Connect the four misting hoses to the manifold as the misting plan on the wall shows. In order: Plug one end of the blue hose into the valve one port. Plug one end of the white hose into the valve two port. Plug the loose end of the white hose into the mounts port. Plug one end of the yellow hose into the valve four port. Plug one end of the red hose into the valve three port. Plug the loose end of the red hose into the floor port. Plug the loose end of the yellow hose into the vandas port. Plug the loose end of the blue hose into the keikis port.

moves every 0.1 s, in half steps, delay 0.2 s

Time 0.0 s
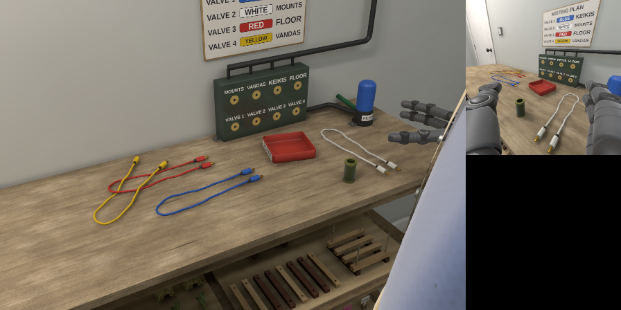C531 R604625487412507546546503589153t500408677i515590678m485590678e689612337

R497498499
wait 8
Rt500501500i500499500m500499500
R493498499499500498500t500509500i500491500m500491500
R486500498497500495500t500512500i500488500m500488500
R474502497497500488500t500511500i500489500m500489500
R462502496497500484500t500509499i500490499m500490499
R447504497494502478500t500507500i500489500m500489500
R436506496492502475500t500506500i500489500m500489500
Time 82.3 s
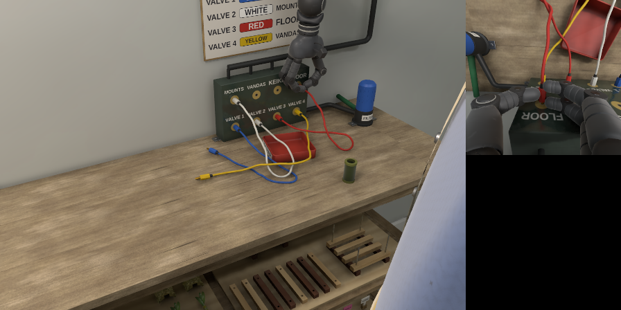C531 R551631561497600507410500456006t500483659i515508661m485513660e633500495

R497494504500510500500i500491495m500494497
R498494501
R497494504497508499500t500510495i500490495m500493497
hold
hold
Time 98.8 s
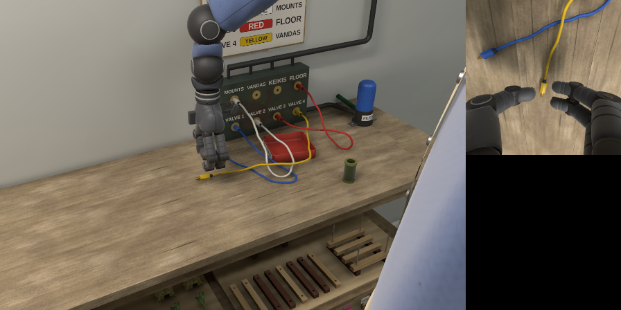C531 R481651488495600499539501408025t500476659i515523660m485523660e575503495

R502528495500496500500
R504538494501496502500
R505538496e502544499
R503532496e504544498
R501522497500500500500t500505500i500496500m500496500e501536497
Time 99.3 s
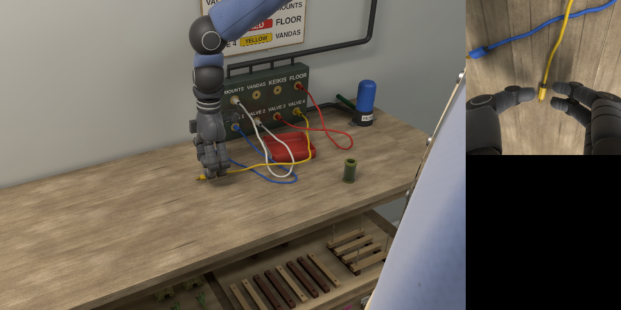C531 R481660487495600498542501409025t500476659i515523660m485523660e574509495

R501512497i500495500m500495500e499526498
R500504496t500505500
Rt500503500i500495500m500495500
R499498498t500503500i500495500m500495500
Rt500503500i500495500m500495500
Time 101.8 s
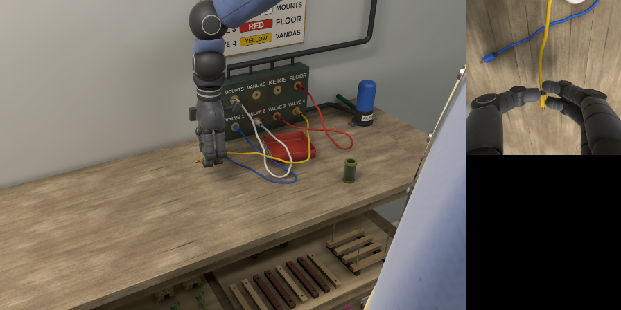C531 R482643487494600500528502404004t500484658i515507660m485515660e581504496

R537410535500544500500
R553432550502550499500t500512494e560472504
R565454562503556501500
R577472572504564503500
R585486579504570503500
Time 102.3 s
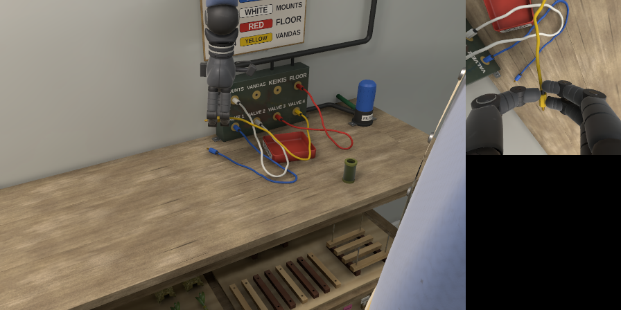C531 R493622499494600505484504401004t500484658i515506661m485515661e599495498

R587494583504572503500e579512497
R582502578503568505500e571510495
R574508571503562507500e564514494
R564516563504556505500
R548522559504552505500
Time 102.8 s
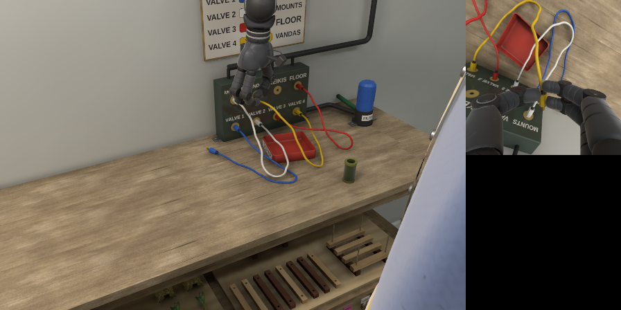C531 R516622522494599511427503432004t500484658i515506661m485515661e621498497

R529532550503546505500
R504530540503536505500
R490524529504524503500
R487510520
R490498511503502501500
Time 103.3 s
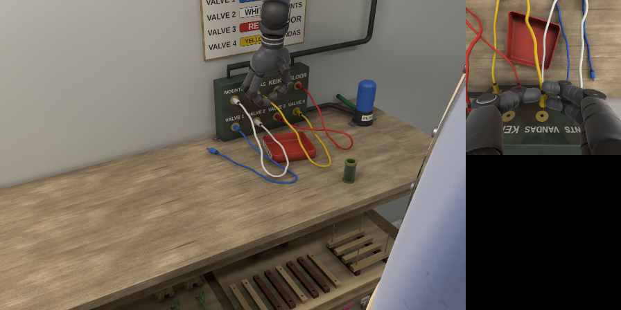C531 R521631536495599514406500465004t500484658i515506661m485515661e623503497

R496494506
hold
hold
hold
R499496498497498499500
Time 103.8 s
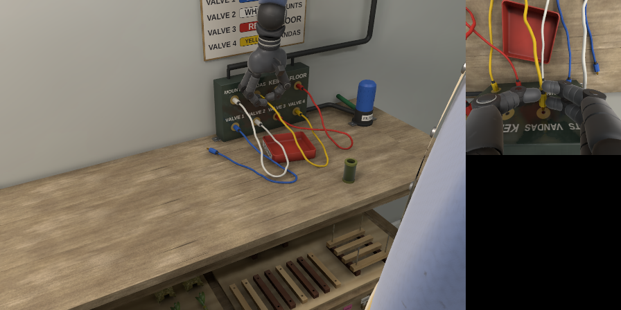C531 R520631538495599516406500466004t500484658i515506661m485515661e622503497

R500496500495498498500
R499496503495496498500
R500496504495496498500
R498496505496498500500
R496496506e484496503
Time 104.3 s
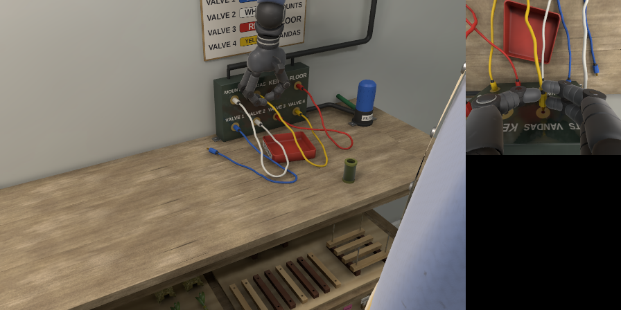C531 R520631539496599511407500464004t500484658i515506661m485515661e619503497

R495496507e480498505
R495494507
R497496504
hold
hold
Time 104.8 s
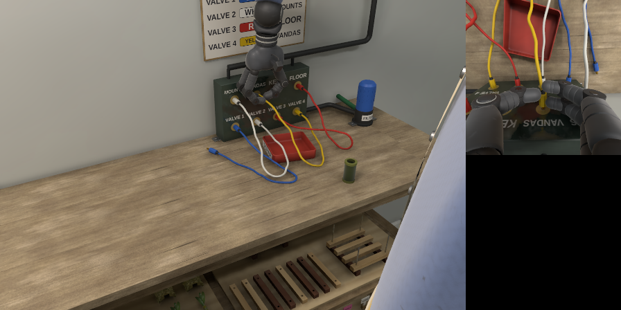C531 R519631541495599510407499463004t500484658i515506661m485515661e617503497

R499496503
R498496505
R495496509500498500500
R492496511
R491496513500496500500
R491496518
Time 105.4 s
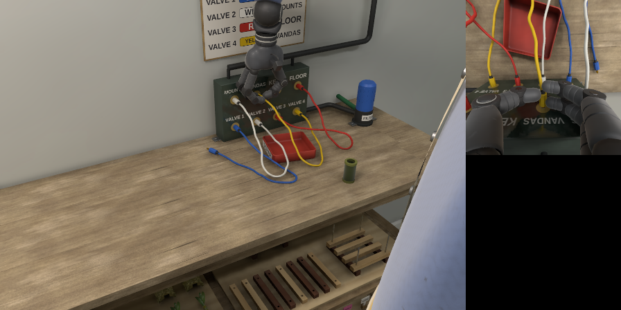C531 R519631543495599510407499462004t500484658i515506661m485515661e616503497

R487496524502496499500
R487496524
R487496524
R488496521
R493496512500504500500
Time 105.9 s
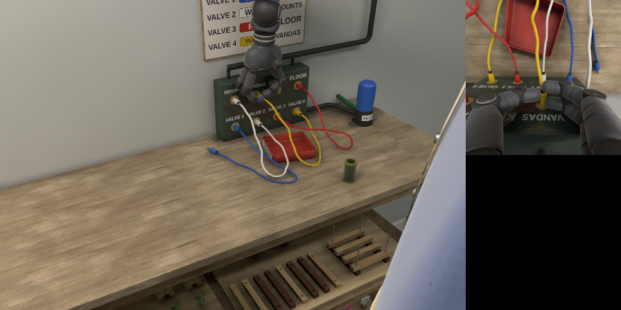C531 R518631544496599510409500459004t500484658i515507661m485514661e614503498

R497496504500506500500
R497496504
hold
R495494504
hold
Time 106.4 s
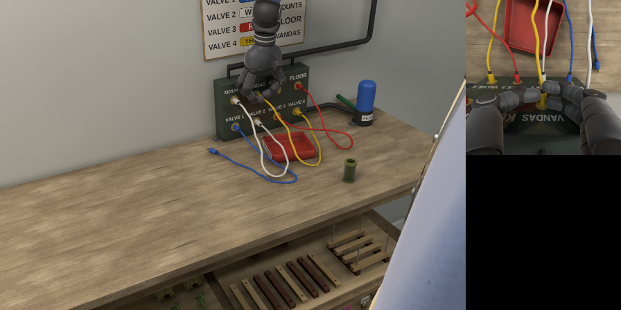C531 R518631544495599511408500460004t500484658i515507661m485514661e616503498

hold
R497496499
R500496496m500489494
Rt500507496i500495496m500493496
R499496498t500498499i500507498m500502498
Rt500492500i500515499m500508499
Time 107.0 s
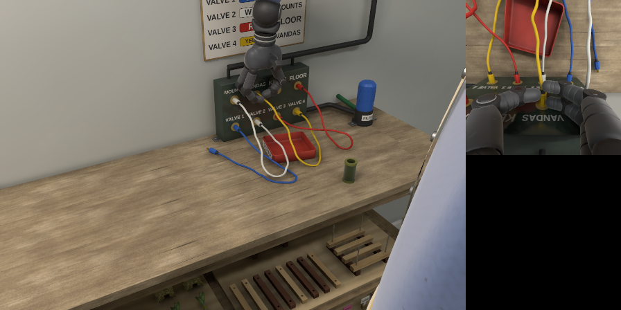C531 R518631544495599511408500460004t500484658i515507661m485514661e616503498

R500496496t500491501i500516499m500509499
Rt500492501m500510500
Rt500497501i500505500m500508501
Rm500506501
hold
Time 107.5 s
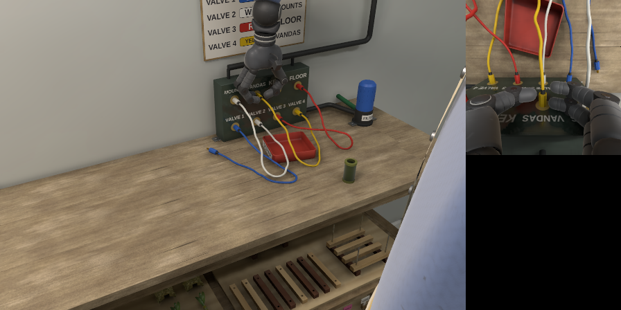C531 R518631544495599511408500461025t500475658i515523660m485522659e616503498

R500494496
R506486484m500502501
R512478470m500501501
R525470450m500498500
R533466431m500497500e550486493
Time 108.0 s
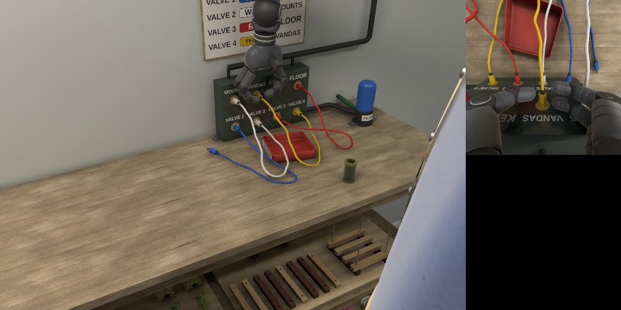C531 R519629542495599511408500461027t500475659i515523660m485527660e619502497

R532462411498498501500e551486491
R525460399497494499500m500498500e545488492
R500462398496486497500e516490497
R469466404498478496500e479490503
R436474418497470495500e441490511
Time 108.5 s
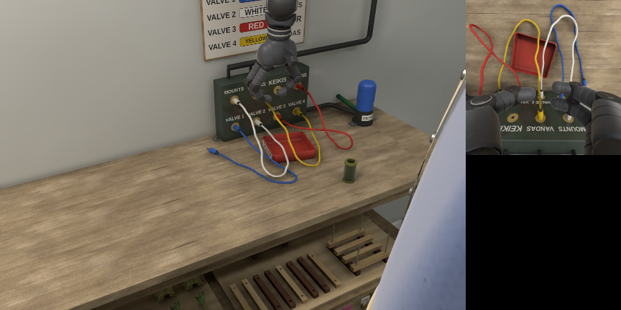C531 R526620520495599510409500458026t500475659i515523660m485524660e631498495

R411484434495462494500e411490514
R401506461496458495500e397498512
R403530487496460497500e400510509
R417558511496468497500
R432582529497474499500
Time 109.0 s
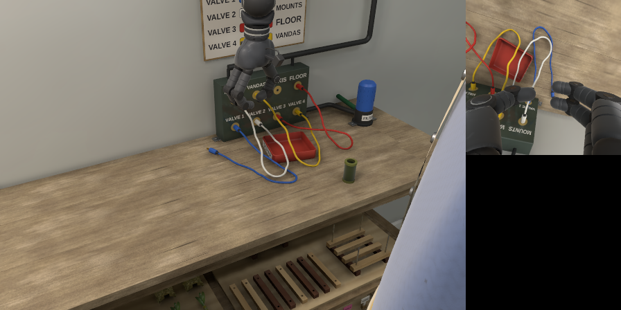C531 R505618503496600507428502430026t500475659i515523660m485523660e608496498

R445592538498480501500
R455590540501486502500e431548496
R463582538501490502500e441546493
R473564535502494504500e453538494
R483544528e469530495
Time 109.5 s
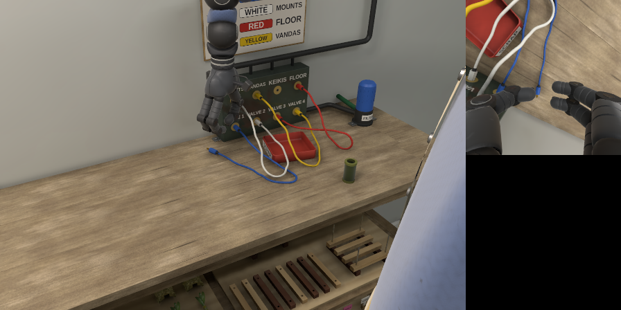C531 R488642512497600503444501417026t500475659i515523660m485523660e586508497

R490524520e480522496
R498512510503500501500e492520497
Re493512499
hold
hold
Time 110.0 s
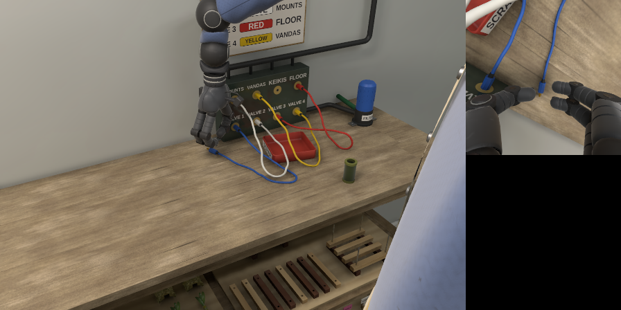C531 R484651518496600503446501416026t500475659i515523660m485523660e582512496

R500512496
R502526495
R502536495500502500500
R501538497
R501532497
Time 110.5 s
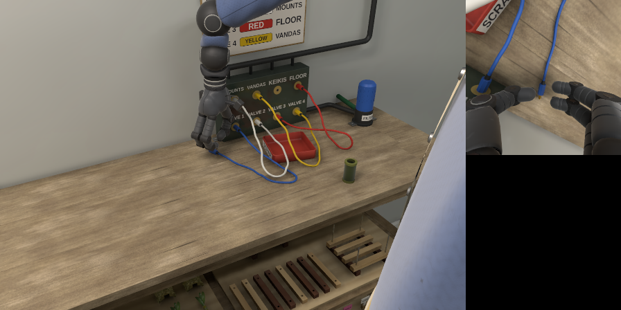C531 R485656518496600503446501416026t500475659i515523660m485523660e580515496

R500520496t500504500i500496500m500496500
R498510496501500502500i500495500m500495500
R501504497t500504500m500495500
Rt500504500i500495500m500495500
R501498497i500495500m500495500
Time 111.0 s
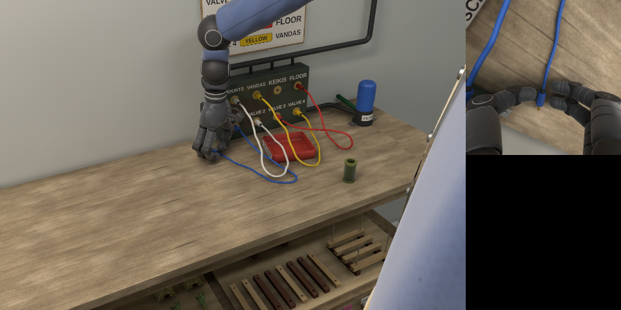C531 R484663518496600503445500416019t500479659i515520660m485520660e579519495

Rt500503500i500495500m500495500
R499496498t500503500i500495501m500495500
Rt500504500i500496501m500495500
R501494497t500499499i500495500m500500499
Ri500494500
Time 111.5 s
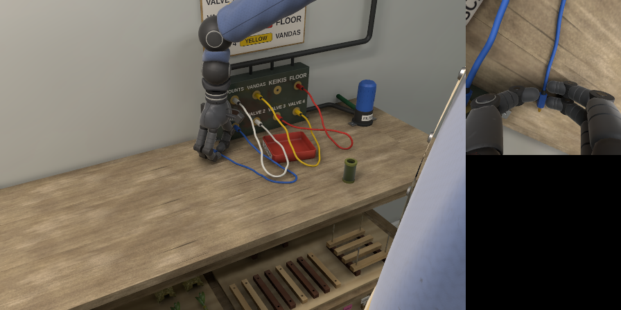C531 R484663518496600503445500416010t500482659i515514660m485514661e579519495

Ri500494499
Ri500494500
R500494496i500494499
Ri500494499
Rt500506498i500497497m500497499
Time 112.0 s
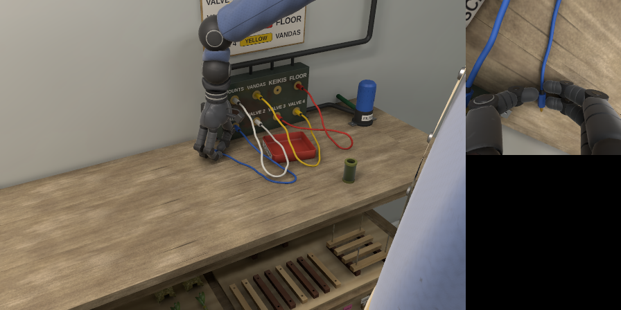C531 R485663518496600503445500416009t500480659i515508661m485515660e580519495

Rt500509496i500495496m500494497
hold
Rt500508496m500494497
R502486495t500508496i500494496m500493497
R503470492t500509496i500493496m500492497e501484502
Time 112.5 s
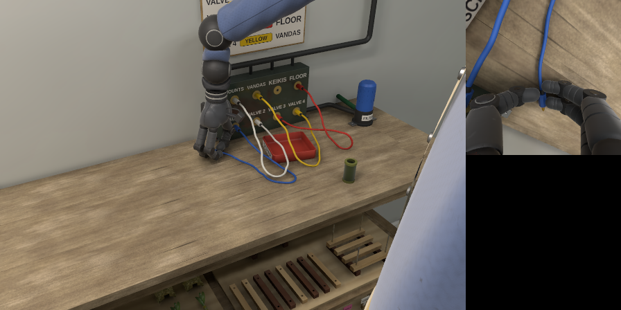C531 R485663518496600503445500416005t500483658i515506660m485515660e580519495

R504448489
R504428489t500509496m500491496
R506414488500502500500t500509496i500492496
R506398490t500510495i500491495m500490495
R517390494501506497500t500511494i500490494m500489494
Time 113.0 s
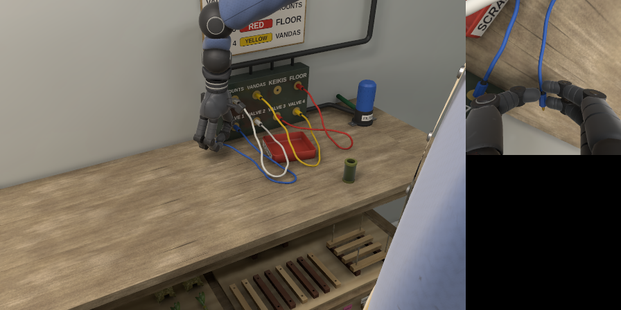C531 R486648516495600504445500417004t500484658i515506661m485515661e585510497

R532390502501512497500t500512494m500488494
R551406513502518499500
R572428525503524501500e574462502
R590454534504530503500i500489494e584472499
R602470542504534503500
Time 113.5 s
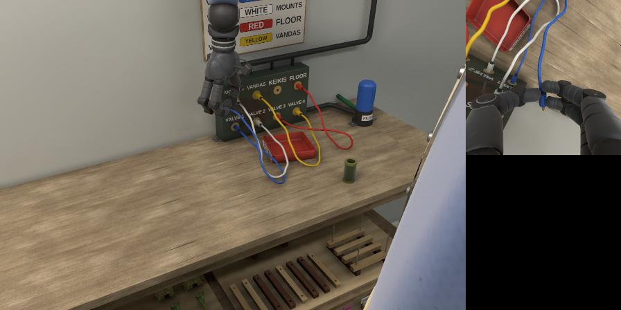C531 R495624518495600506436502423004t500484658i515506661m485515661e602498498

R602484542504534503500
R598498537504534503500
R597502540504534503500
R599510539506534504500
R587522538506530504500e566512484
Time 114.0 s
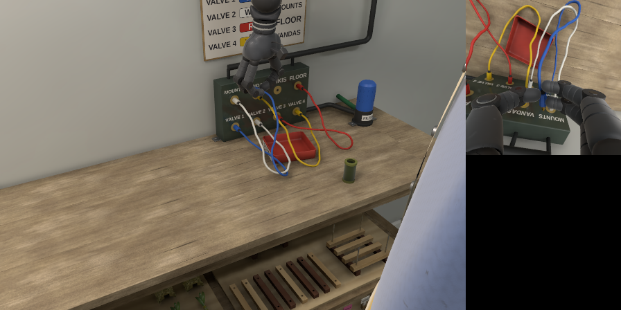C531 R522619530494599512415501448004t500484658i515506661m485515661e629498496

R570536539504524503500
R537540540503516501500
R503538534
R488524526
R487508520
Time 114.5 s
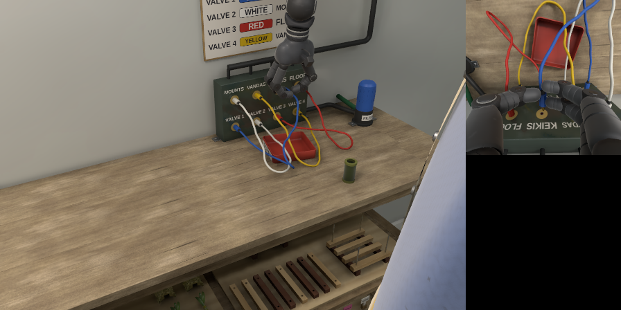C531 R539628542495599516405500468004t500484658i515506661m485515661e637502494

R494496510501500502500
R499494503
hold
hold
hold
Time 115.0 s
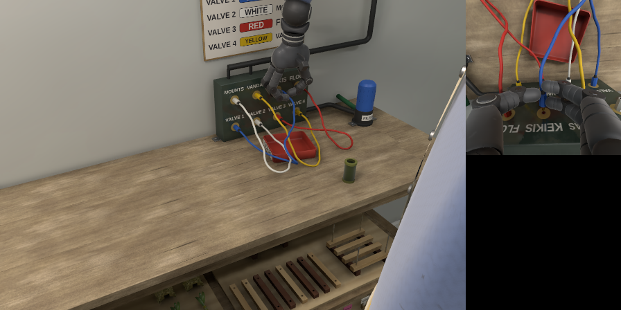C531 R537631546494599516405500468004t500484658i515506661m485515661e635503494

hold
hold
R501496497499498498500
R502496499497496499500
R500496500495496498500
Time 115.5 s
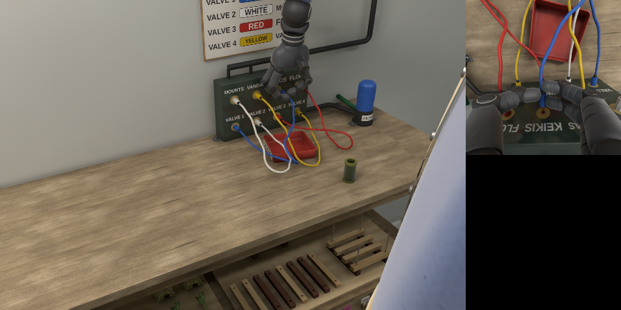C531 R537631546495599516405500468004t500484658i515506661m485515661e635503495

R501498502492496497500
R496498502495496498500
R497496504497498499500
R495496504
R496496506
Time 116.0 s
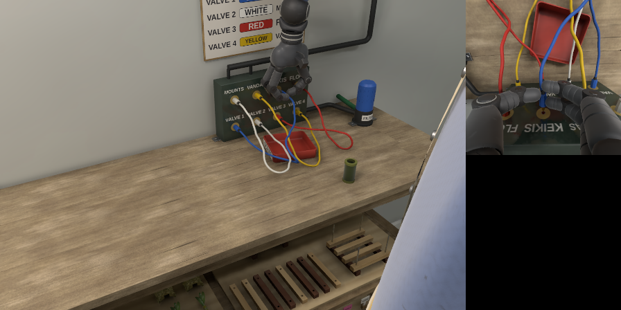C531 R537631548496599511407500464004t500484658i515506661m485515661e632503495

R496496506
R495496504
R496496502
hold
R498496501
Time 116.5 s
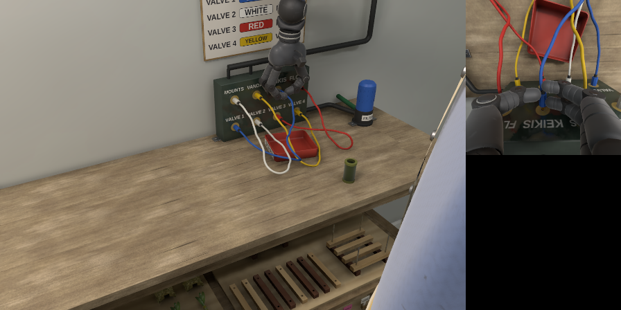C531 R536631549496599510407500464004t500484658i515506661m485514661e630503496

hold
hold
R498496501500498500500
R497496504
R495496507500498500500
R492496511
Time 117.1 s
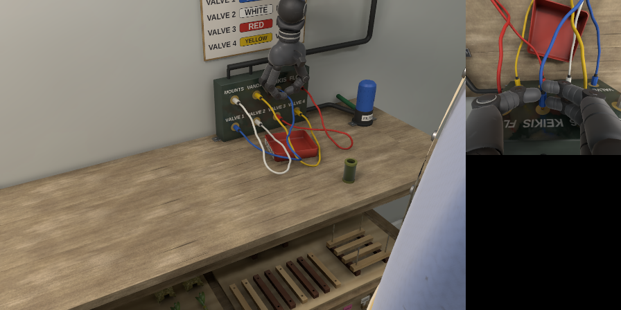C531 R536631550496599510407500463004t500484658i515506661m485514661e630503496

R491498513500496500500e478498504
R490496516
R486494522502496499500
R488498521500496500500
R486498522
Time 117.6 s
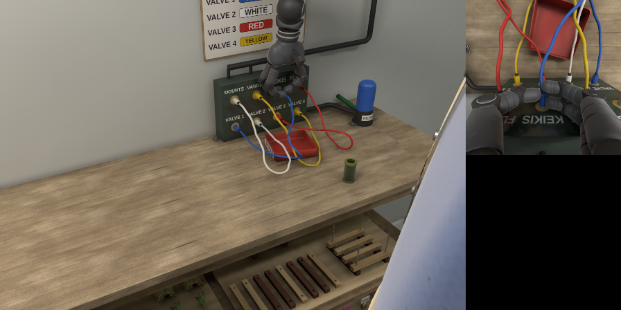C531 R535631552496599510408500461004t500484658i515506661m485514661e627503496

hold
R492498511
R496498502500506500500
R498498501
R496496502
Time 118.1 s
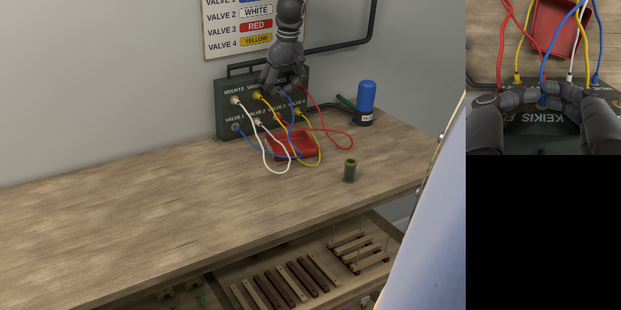C531 R535631552495599511408500460004t500484658i515506661m485514661e627503496

hold
hold
R497496499
R499498494i500489493
R498498496t500507496i500496495m500493496
Rt500498499i500508497m500502498
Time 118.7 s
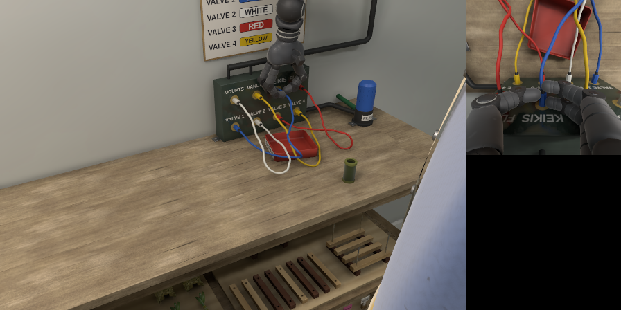C531 R535631552495599511408500461004t500484658i515506661m485514661e628503496

Rt500492501i500516498m500508499
R500496496t500491502i500516499m500510500
Rt500491502m500510501
Rt500497500i500505501m500508501
R498496496m500506500
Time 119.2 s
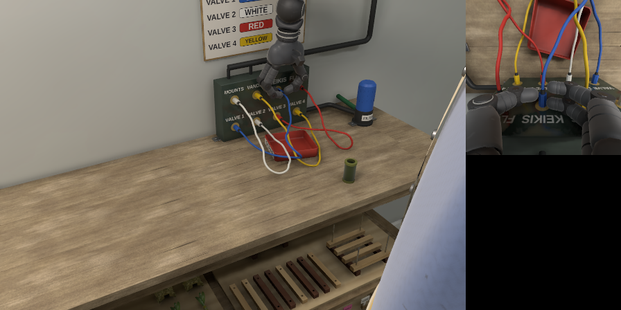C531 R535631552495599510408500461021t500477659i515521660m485520659e628503496

hold
R499494494t500497500i500503500m500507500
R506486484t500489501i500511500m500516501
R511474472502500499500t500486507i500517509m500523509
R519456457505500502500t500487508i500514509m500513509
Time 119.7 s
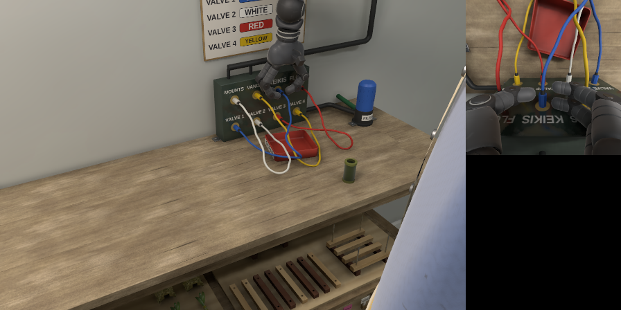C531 R535631551496599510408500461030t500474658i515525660m485528660e629502496

R527440445509500505500m500504507
R534430432514500506500m500496502
R538426422519500511500m500496501e602488466
R540426414524500513500
R542428408528500513500
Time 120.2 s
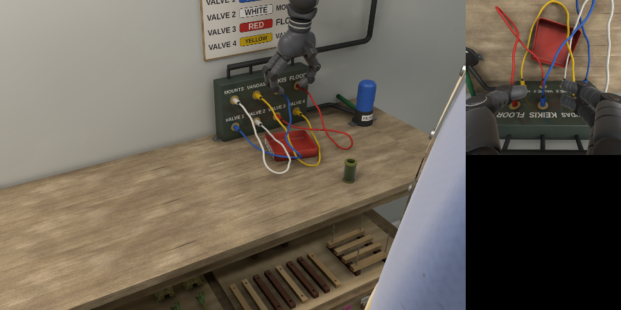C531 R543614535490597522408499461060t500459667i515541669m485542669e652499489

R542432408529500515500
R540436414528500516500t500499501
R536444423526500512500t500499501
R528454438520500510500
R518468456514500506500
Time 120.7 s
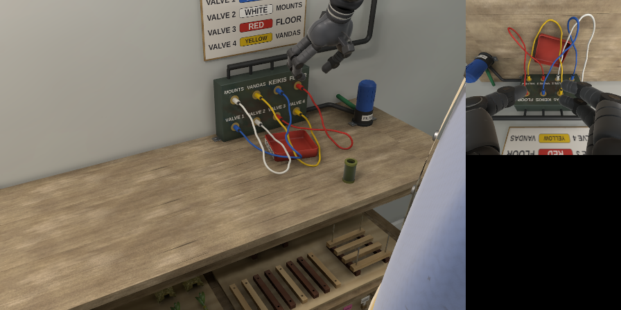C531 R553597515478586545408497461060t500459667i515541669m485541669e680502475

R513480472508500503500
R505490487
R501496493501500502500
hold
hold
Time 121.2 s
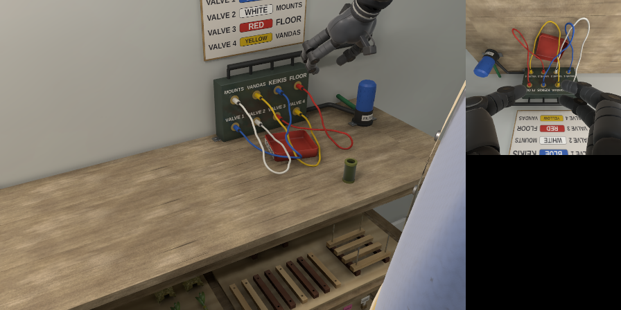C531 R557591507474581553408497461060t500458668i515541669m485541669e686503471

hold
hold
hold
hold
hold
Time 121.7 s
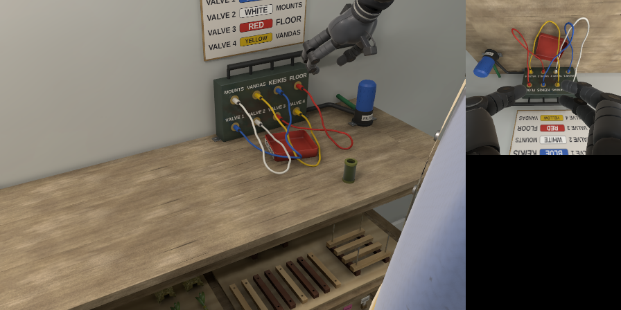C531 R557591506474580553408496461060t500458668i515541669m485541669e687503471

hold
hold
hold
hold
hold
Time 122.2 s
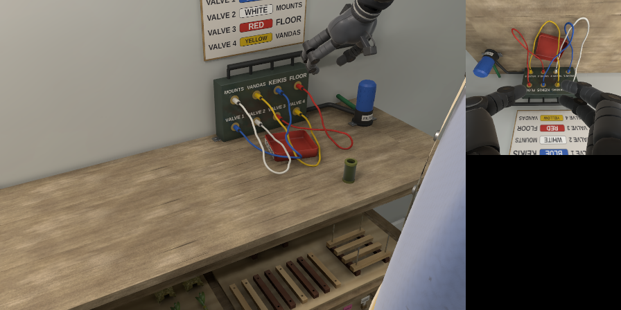C531 R557591507474580553408496461060t500458668i515541669m485541669e687503471

done
